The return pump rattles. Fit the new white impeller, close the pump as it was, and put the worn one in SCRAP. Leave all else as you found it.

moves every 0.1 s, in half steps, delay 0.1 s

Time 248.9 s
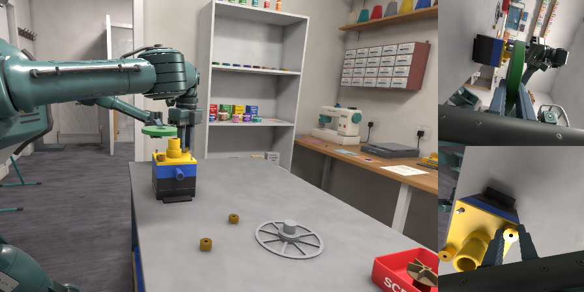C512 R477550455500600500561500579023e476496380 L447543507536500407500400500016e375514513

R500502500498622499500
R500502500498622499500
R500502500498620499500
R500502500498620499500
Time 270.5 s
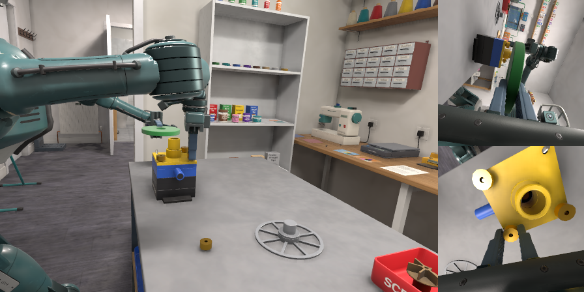C512 R485550435500600500505500600023e485494360 L447543507536500407500400500016e375514513

R499500502500616497500e496482502
R499500502498616499500
R499500502500618500500
R499500502500618500500
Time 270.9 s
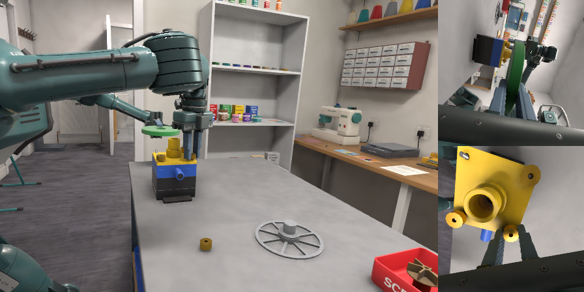C512 R485550435500600500579500562023e484492360 L447543507536500407500400500016e375514513

R499500502498616499500
R499500502498616499500
R500500503498616499500
R500500503500616497500
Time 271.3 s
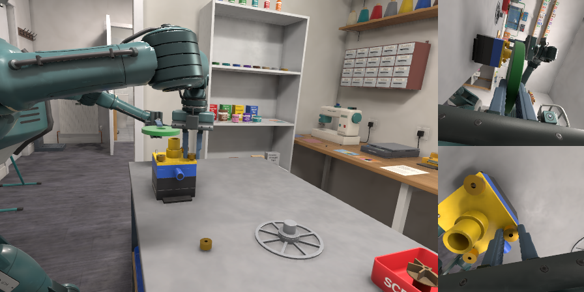C512 R485550435500600500600500491023e484490360 L447543507536500407500400500016e375514513

R500500503500616497500e493478503
R500500503500616497500
R500500503500616497500
R502500501500616497500
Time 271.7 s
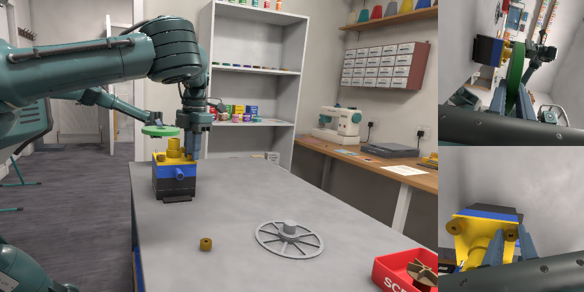C512 R485550435499600500559501419023e483487360 L447543507536500407500400500016e375514513

R502500501498616499500
R502500501498616499500
R502500501497616498500
R502500501497616498500
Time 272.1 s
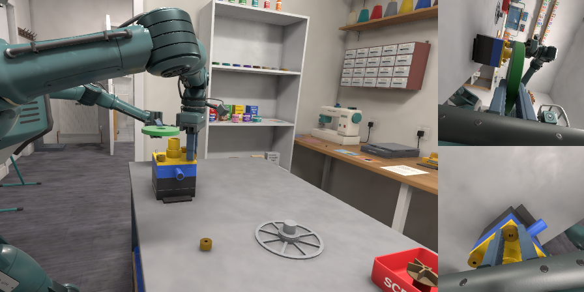C512 R485550435499600501467501406023e482483360 L447543507536500407500400500016e375514513

R502500501498608499500
R500500500498570499500
hold
hold
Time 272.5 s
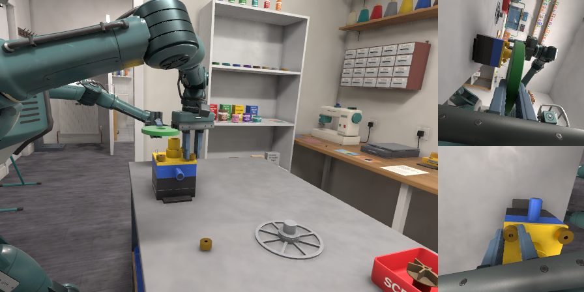C512 R485550435500600500419500442023e481481361 L447543507536500407500400500016e375514513

hold
R500500500500500500512
hold
hold
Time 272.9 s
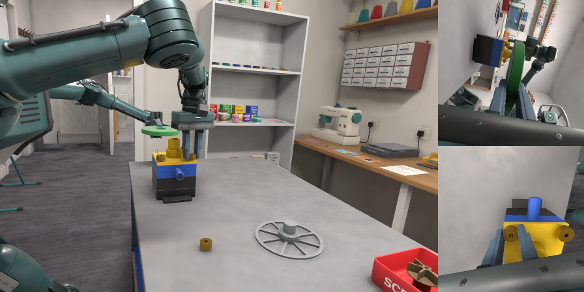C512 R485550435500600501418500443032e481481361 L447543507536500407500400500016e375514513

hold
R500500500500474500500e499498504
R500500500500430500500
R500500500500398500500
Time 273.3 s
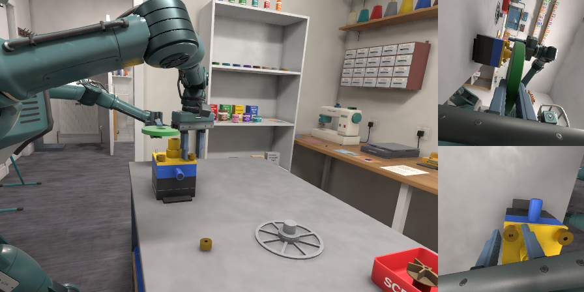C512 R485550435500600500427500432035e481481361 L447543507536500407500400500016e375514513

R500500500499386502500
R500500500499384502500
R502500501502384501500
R500500500502384501500
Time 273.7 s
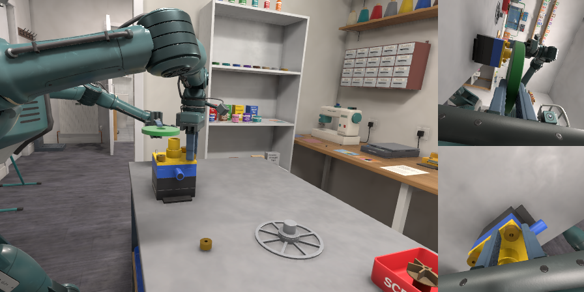C512 R485550435500600500501500400035e482485361 L447543507536500407500400500016e375514513

R500500500500384500500
R500500500500384500500
R500500500502384501500e502508497
R501500498502384501500
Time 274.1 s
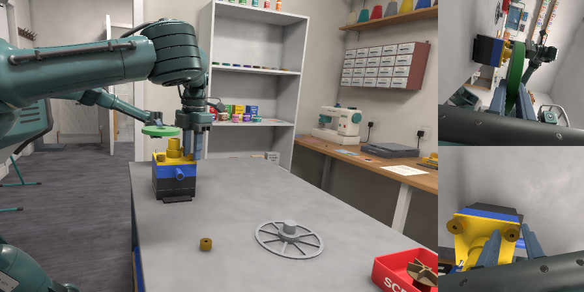C512 R485550435500600500583500444035e483489360 L447543507536500407500400500016e375514513

R500500500500384500500
R500502500500384500500
R499500502499384502500
R500500500499384502500
